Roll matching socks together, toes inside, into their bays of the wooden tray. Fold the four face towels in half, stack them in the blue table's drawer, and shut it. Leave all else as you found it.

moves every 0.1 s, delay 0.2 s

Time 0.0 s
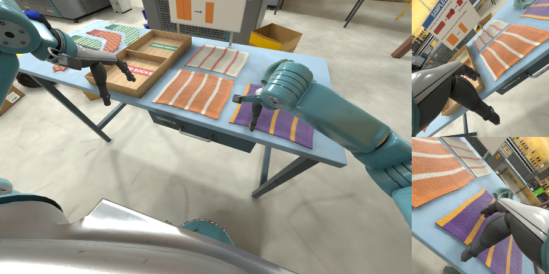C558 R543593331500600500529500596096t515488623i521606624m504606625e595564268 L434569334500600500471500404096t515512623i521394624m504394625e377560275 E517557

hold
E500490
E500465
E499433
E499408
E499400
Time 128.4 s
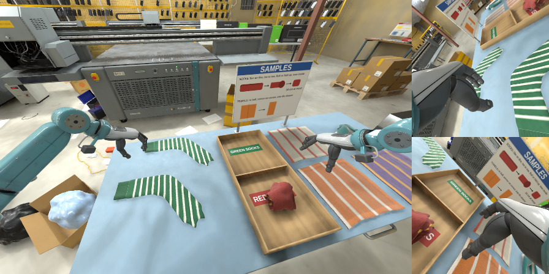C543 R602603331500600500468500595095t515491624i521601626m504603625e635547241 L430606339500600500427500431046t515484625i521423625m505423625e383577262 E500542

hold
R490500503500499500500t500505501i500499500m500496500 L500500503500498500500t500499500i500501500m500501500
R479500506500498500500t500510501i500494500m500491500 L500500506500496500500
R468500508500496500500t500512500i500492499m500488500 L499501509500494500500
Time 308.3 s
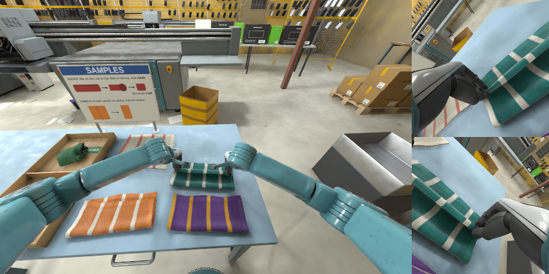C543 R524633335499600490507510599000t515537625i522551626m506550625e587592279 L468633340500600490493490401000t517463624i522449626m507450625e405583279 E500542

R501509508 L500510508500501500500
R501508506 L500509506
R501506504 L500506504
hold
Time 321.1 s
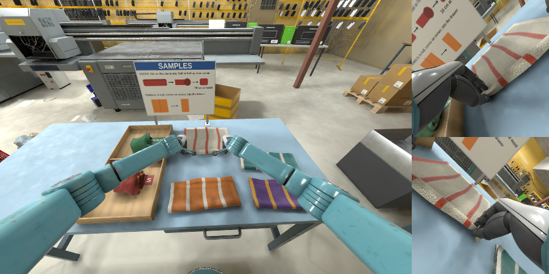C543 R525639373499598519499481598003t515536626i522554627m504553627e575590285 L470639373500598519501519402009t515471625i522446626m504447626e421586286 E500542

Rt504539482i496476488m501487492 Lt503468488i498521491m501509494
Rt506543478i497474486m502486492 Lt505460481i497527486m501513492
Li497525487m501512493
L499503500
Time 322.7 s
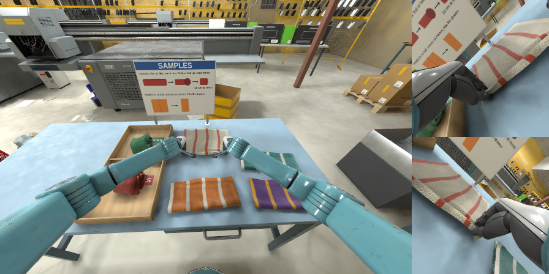C543 R526637367500598519499481598000t516538626i522552626m507550625e580592282 L470637367500598519501519402000t517464624i521448626m505451625e416587283 E500542

R500493475 L500492476499499500500
R500494475499500500500 L500494475
R501495475e512502493 L500495475499500500500e487500493
R500495475499500500500 L500495475
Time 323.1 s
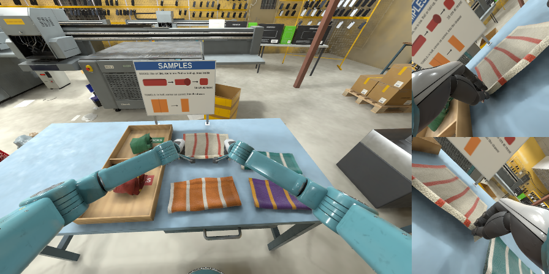C543 R526633358500598518500482598000t516538626i522552626m507550625e584593279 L470633357499598518501518402000t517464624i521448626m505451625e412588280 E500542

R500496475 L500495474499500500500
R500496475 L500496474498500500500
R500495474498500500500 L500495475
R500495474 L500496475
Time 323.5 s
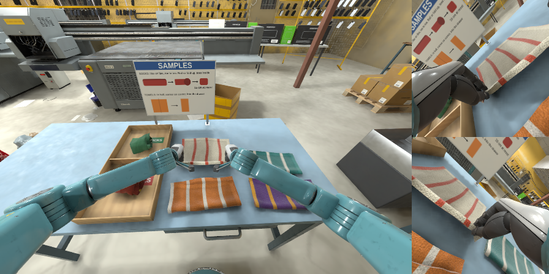C543 R526631345500599517500483599000t516538626i522552626m507550625e589595274 L470631345500599517501517401000t517464624i521448626m505452625e406589275 E500542

R500496475 L500496475
R500496475 L500496475499500500500e493500494
R500494476499500499500 L500494476498500500500e494498497
R500491481497500499500 L500490481497500500500
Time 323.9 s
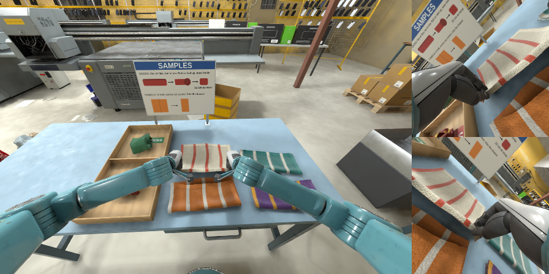C543 R526629334500599516500484599000t516538626i522552626m507550625e592597270 L470629334500599516501516401000t517464624i521448626m505452625e402590272 E500542

R500487497495500500500e500493509 L500487496495500501500
R500485513494500500500 L500485513494500500500i497527486
R500490523493500500500 L500490523493500500500
R500497526493500500500 L500497526494500500500
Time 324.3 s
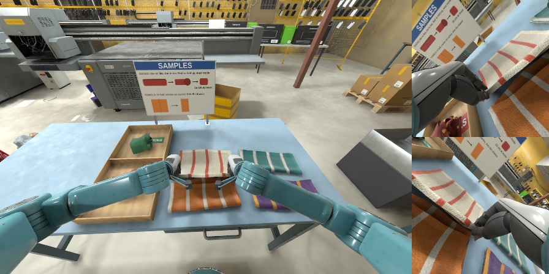C543 R526625329500599512500488599000t516538626i522552626m507550625e593596271 L470625328499599512501512401000t517464624i521448626m505452625e402588273 E500542

R500502526495499500500 L500502527495500500500
R500505526496499500500 L500505527496500500500
R500507526496500500500 L500507525496500500500
R501509525496500500500 L500510524496500500500
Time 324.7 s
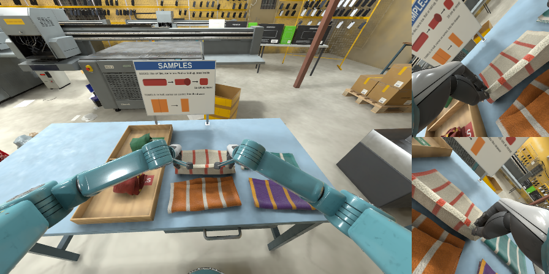C543 R526623340501600502499498600000t516538626i522552626m507550625e587592279 L470623340500600502501502400000t517465624i521449626m505452625e407585280 E500542

R500512522496500500500 L500512522496500500500
R500513518496500500500 L500512519496500500500
R500510513 L499510514
R500507509499500500500 L499507508499500500500
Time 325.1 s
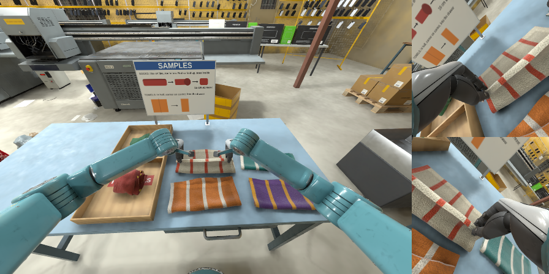C543 R526627349501600496499504600000t516538626i522552626m507550625e583590282 L470627348499600496501496400000t517465624i521449626m505452625e411584282 E500542

L500504503
hold
hold
hold
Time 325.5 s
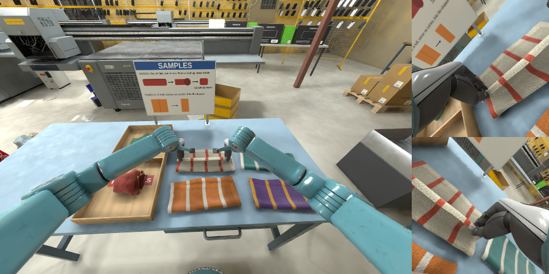C543 R526630353501600493500507600000t516537626i522552626m507550625e581590284 L470630352499600493501493400000t517465624i521449626m505452625e414584284 E500542

R500501504499500501500 L500501504499500499500
R500502508 L500501508
R500502512499500500500 L500502512499500500500
R501503514498500500500 L500504514498500500500e508493507
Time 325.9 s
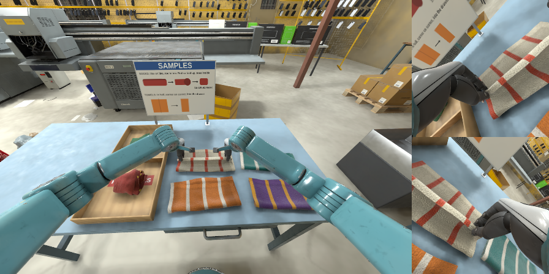C543 R526631354500600492499508600000t516537626i522552626m507550625e580589284 L470630354500600492501492400000t517465624i521449626m505452625e415584284 E500542

R501505515 L500505514
R500506514499499500500 L500506514499500500500
R500507514499499500500 L500508513
R500508513 L500508513
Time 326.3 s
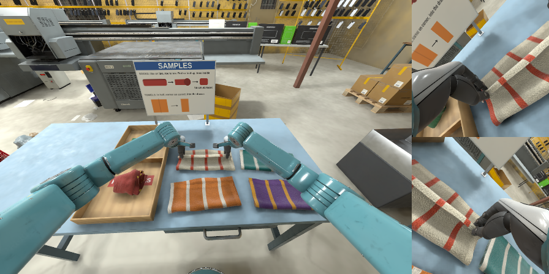C543 R526633359500600490499510600000t516537626i522552626m507550625e577588286 L470632359500600490501490400000t517465624i521449626m505452625e418582287 E500542

R500510510 L500509511
R500509508 L499509509500500500500
R500508506 L500508506
R501505504 L500506504
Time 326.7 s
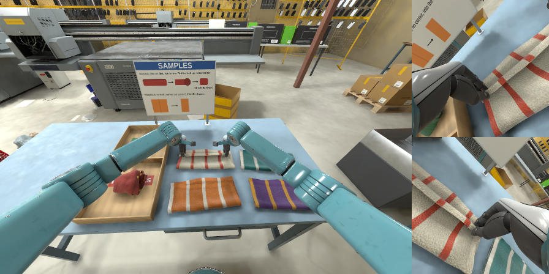C543 R526636364500599489499511599000t516537626i522552626m507550625e573586288 L470636364500599490501490401000t517465624i521449626m505452625e422582288 E500542

R500503502
hold
hold
hold
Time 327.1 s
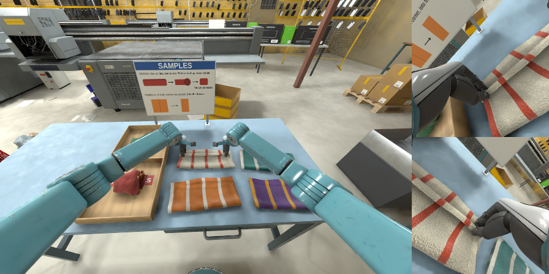C543 R526638366500599489499511599000t516537626i522552626m507550625e571586289 L470638366500599490501490401000t517465624i521449626m505452625e424582289 E500542

hold
L500501500
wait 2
R500501501t504540479i496474486 L500501502t503464483
R500500503501500500500t502528487i497485493m497496496 L500501503501500500500t501476490i498515493m500502498
R500500504502500500500t500501497i499507499m498512500 L501500503502500500500t499499498i500494500m499485501
R500500503502500500500t499482499i500522499m499526501 L500500503502500500500t499516500i501477500m499473501
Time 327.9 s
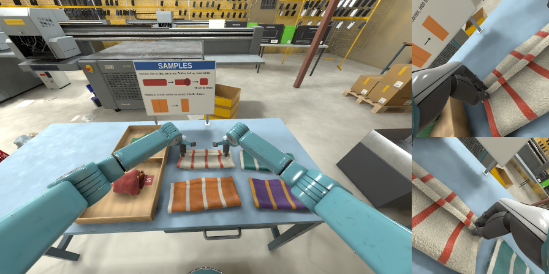C543 R526638367500599490499510599000t516538626i521552626m507550625e571586289 L470638366500600490501490400000t516465624i520448626m505452625e425582289 E500542

R501500503502500500500t500477500i502522500m499523501 L500500503t500521501i503478500m500474501
R500500503t500475500i501522499m499518500 L500500503501500500500t499522501i503477498m500483500
R500500503501500500500t500489499i500509499m499507499 L501499503502500500500t500510500i501491499
R499499503502500500500t500498500i500502500m500503500 L500499503502500500500t500502500m500498500
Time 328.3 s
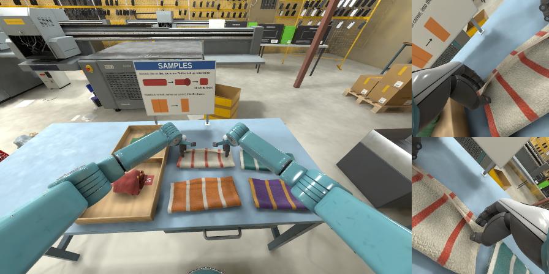C543 R526638368500600492499508600035t515522625i521572626m505572626e571586289 L470638367500600492501492400036t515479625i521428626m504427626e425582289 E500542

R500499503i500498500 L500500503502500500500t500498500i499502500
R500500503502500500500 L500500503m500501500
R500499503m500499500 L500500503501500500500
R500500503502500500500t500501500 L500499503502500500500
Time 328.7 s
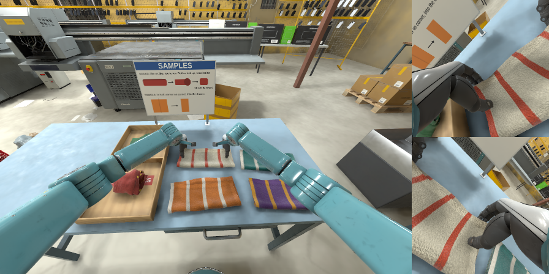C543 R526638369500600495499505600045t515516625i521577625m504577625e570586289 L470638369500600495501495400045t515483625i521423625m504423625e425582289 E500542

R500500503 L500499503502500500500
R500500503501500500500 L500500503502500500500
R500499503502500500500 L500500503
R500499503 L500500503501500500500
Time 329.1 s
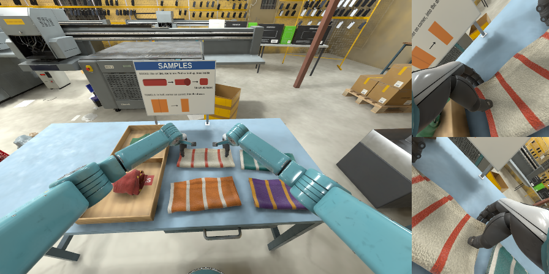C543 R526638371500600497499503600044t516517625i521576625m504576625e570586289 L470638370500600498501498400044t515483625i521424625m504424625e426582289 E500542

R500500503502500500500 L500499503502500500500
R500500503 L500499503
hold
hold
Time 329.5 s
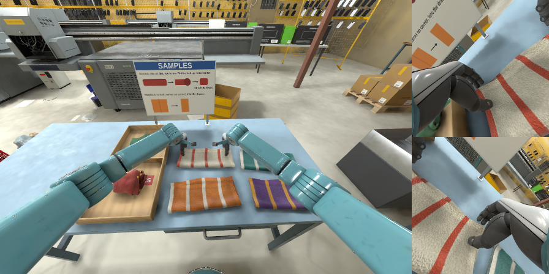C543 R526637372500600500499500600044t516517625i521576625m504576625e570586289 L470637372500600499501499400044t515483625i521424625m504424625e426582289 E500542

hold
hold
hold
R500494504t500499500i500501500m500501500e501494504 L500495503501500500500t500501500i500499500m500499500
R500487507 L499488506
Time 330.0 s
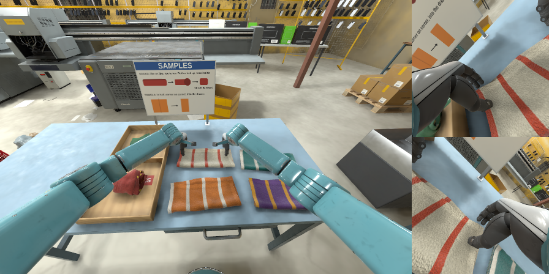C543 R526638372500600500499500600044t516517625i521576625m504576625e570586289 L470637372500600500501500400044t515483625i521424625m504424625e426582289 E500542

R500480505 L499480505
R499475500 L500474501
R500472497 L500471497
R501471496 L500472495
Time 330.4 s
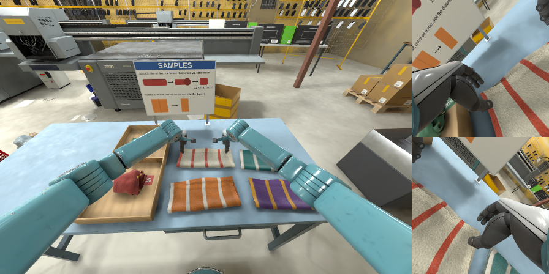C543 R526632374500600500499500600046t515516625i521577625m504577625e570583291 L470633373500600500501500400045t515484625i521423625m504423625e426580290 E500542

R502472493 L500473493e489489502
R503475489 L498474489
R505478485 L495477484
R508481482 L492482481
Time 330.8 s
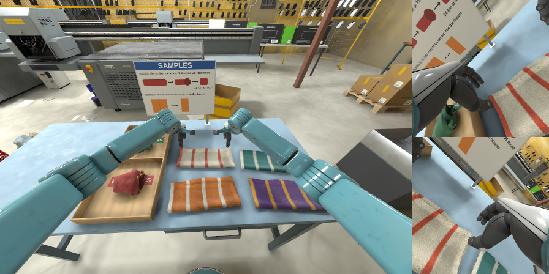C543 R526619371500600500499500600046t515516625i521577625m504577625e575580292 L470619371500600501501501400046t515484625i521423625m504423625e420575291 E500542

R509485479500500500500 L490486478
R510488478 L488488477
R511491478e521501492 L487490476
R512493478 L487493476499499500500
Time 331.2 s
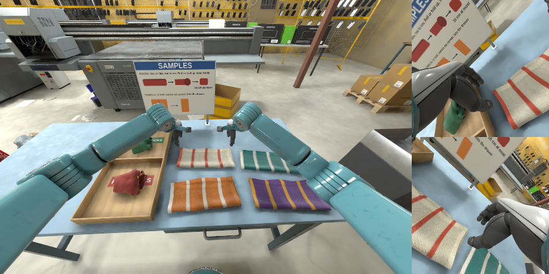C543 R530611363500600501499499600046t515516625i521577625m504577625e583581289 L466611362500600501501501400046t515484625i521423625m504423625e411575288 E500542

R511495478 L488495477
R510497480499499500500 L489497479
R508498485 L492499484
R505499491 L495499490
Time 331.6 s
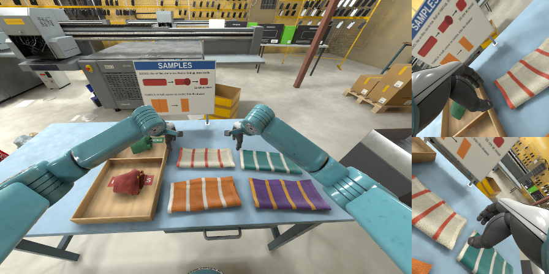C543 R534608355500600501499499600046t515516625i521577625m504577625e589582286 L461608353500600501502501400046t515484625i521423625m504423625e405576284 E500542

R502500496500500500500 L497500495
hold
hold
hold
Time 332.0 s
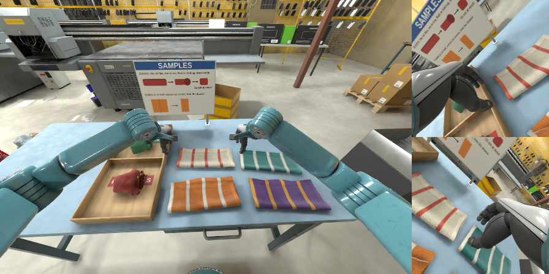C543 R536608350500600500498500600046t515516625i521577625m504577625e593582283 L459608348500600500502500400046t515484625i521423625m504423625e401576281 E500542

hold
hold
L500499500
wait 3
B498499500
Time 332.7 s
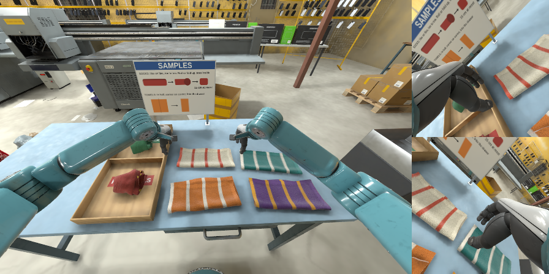C543 R536608350500600500498500600046t515516625i521577625m504577625e593582283 L459608348500600500502500400046t515484625i521423625m504423625e401576281 E500542

B490498500
L501500500 B480496500
B469495501
B460493501
B452492501
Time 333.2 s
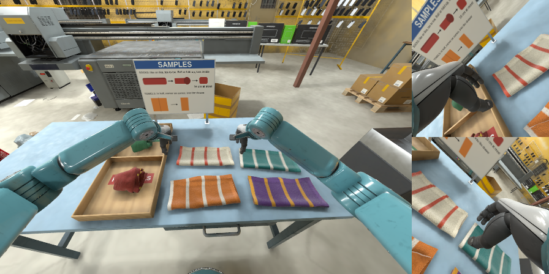C543 R536608350500600500498500600046t515516625i521577625m504577625e593582281 L459608348500600500502500400046t515484625i521423625m504423625e401576279 E500542

L500499499 B446491501
B441490501
B438489501
B437488501
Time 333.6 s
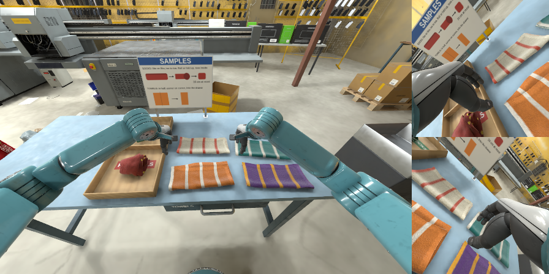C543 R536608350500600500498500600046t515516625i521577625m504577625e593582283 L459608348500600500502500400046t515484625i521423625m504423625e401576281 E500542

B437489502
R501500500 B438489502
B442490501
B448491501
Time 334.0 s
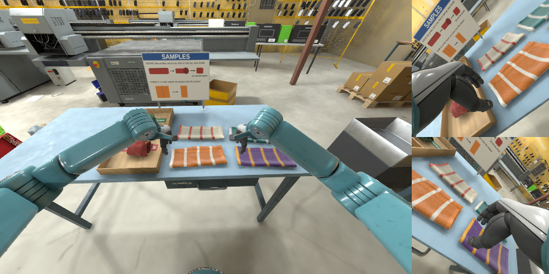C543 R536608350500600500498500600046t515516625i521577625m504577625e593582283 L459608348500600500502500400046t515484625i521423625m504423625e401576281 E500542

B455492501
B463494501
B472495500
B482497500
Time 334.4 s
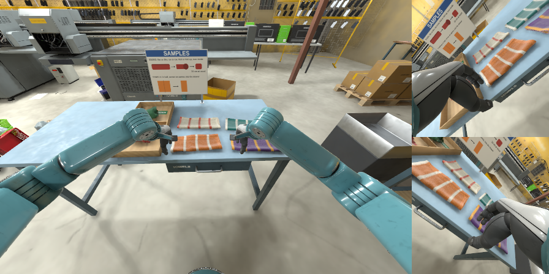C543 R537608350500600500498500600046t515516625i521577625m504577625e593582282 L459608348500600500502500400046t515484625i521423625m504423625e401576280 E500542

B492499500
hold
hold
hold
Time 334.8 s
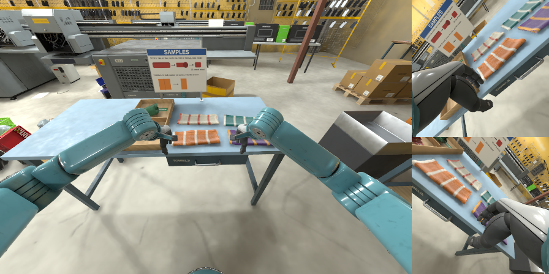C543 R537608350500600500498500600046t515516625i521577625m504577625e593583284 L459608348500600500502500400046t515484625i521423625m504423625e401576282 E500542

hold
hold
hold
R496507497503500500500t500502500i500499500m500498500
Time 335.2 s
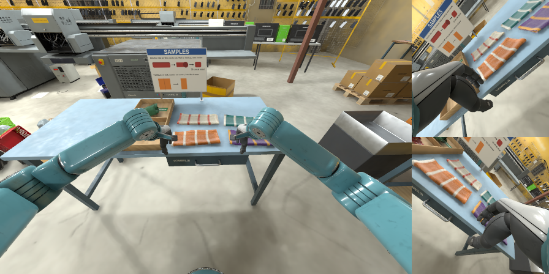C543 R537608350500600500498500600046t515516625i521577625m504577625e593582283 L459608348500600500502500400046t515484625i521423625m504423625e401576281 E500542

R490515493507500500500t500504499m500499500
R485523491511500500500t501515497i500492499m500496499
R482527491514500500500t500503500i500497500m500497500
R480529491516500500500t500509498i500494499m500496499
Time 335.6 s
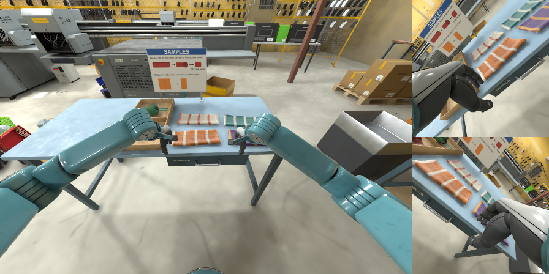C543 R534612349500600507498493600042t516519624i521576625m504576625e593587280 L459608348500600500502500400046t515484625i521423625m504423625e401576281 E500542

R480529492516500500500t499495502i500501501m500499501
R480529493515499501500t499496501
R481528495515499501500
R482527496516500500500e487518485
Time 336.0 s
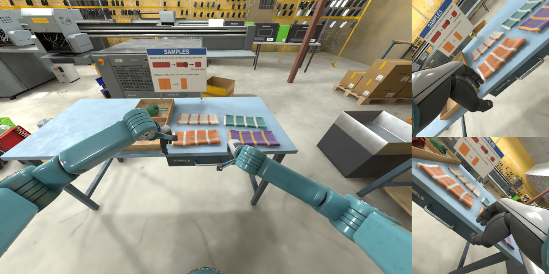C543 R525624346500596530498470596033t515524624i521572625m504573625e590597272 L459608348500600500502500400046t515484625i521423625m504423625e401576281 E500542

R481526497516500500500
R482525498515500500500
R482523499515500500500
R482520501516500500500
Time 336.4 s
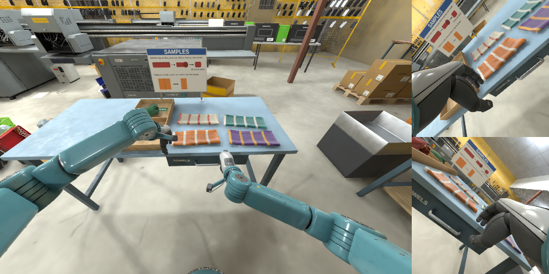C543 R518634345499588548498452588037t515521625i521573626m504573626e585603267 L459608348500600500502500400046t515484625i521423625m504423625e401576281 E500542

R482519503516500500500
R482520506515500501500
R482520508515500501500
R484523512514500500500
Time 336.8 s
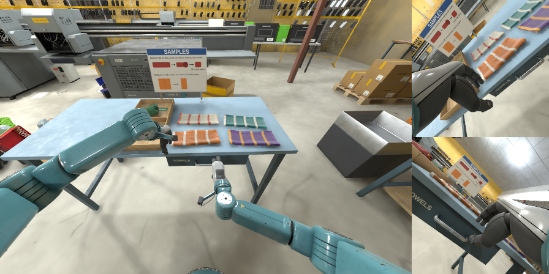C543 R509644346499573569498431573037t515521625i521573626m504573626e572610262 L459608348500600500502500400046t515484625i521423625m504423625e401576281 E500542

R486526516512500500500
R491525520507500500500e455489516
R496521522e457484518
R501514520
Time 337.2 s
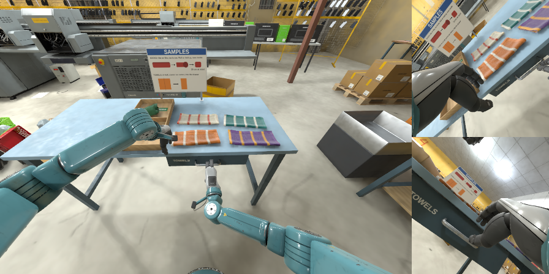C543 R503653351498559580499420559037t515521625i521573626m504573626e559610264 L459608348500600500502500400046t515484625i521423625m504423625e401576281 E500542

R502509514500500500500
R502505507
hold
hold
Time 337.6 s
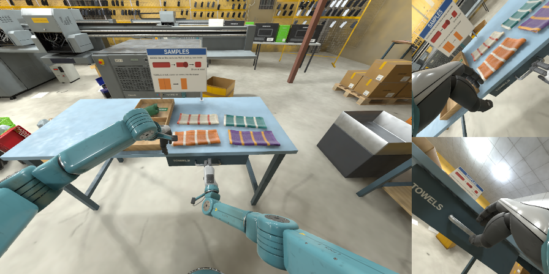C543 R502659359498557582498418557037t515521625i521573626m504573626e542604268 L459608348500600500502500400046t515484625i521423625m504423625e401576281 E500542

hold
R501500500
hold
R501501498 B502500500
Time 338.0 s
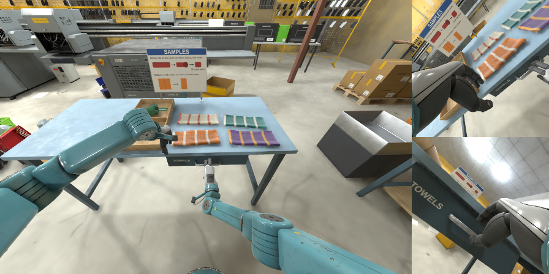C543 R502660360498557582498418557037t515521625i521573626m504573626e540603269 L459608348500600500502500400046t515484625i521423625m504423625e401576281 E500542

R500501494 B506500500
R500500491 B509500500
R500500489 B511500500
R501500487 B512500500
